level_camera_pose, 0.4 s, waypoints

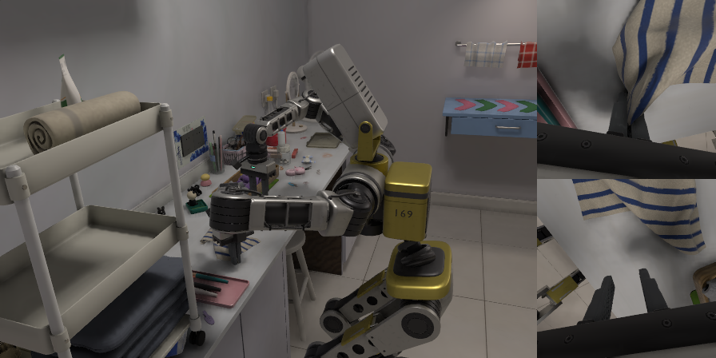R -63 618 1398, 0 100 0, -80 0 60, 35. L -136 719 1173, 0 100 0, 80 0 60, 2. Base. Camera 1492, -2 37 93, 100 6 0
R484654600500600500420500560035 L466680543500600500580500560002 B500500500

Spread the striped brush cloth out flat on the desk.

R481662579501600500423501564035 L466680543500600500580500560000
